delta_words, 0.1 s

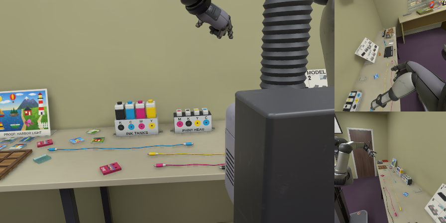R 135 1 778, 2 50 87, 89 38 -24, 60, tips 13 -10 103, 13 89 104, 5 36 64, -9 33 57. Base. Camera 490, -2 29 96, 100 6 0

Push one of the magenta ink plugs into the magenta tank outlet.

R left 14 away 11 close 14t500511498i500489497m500501499r500500499
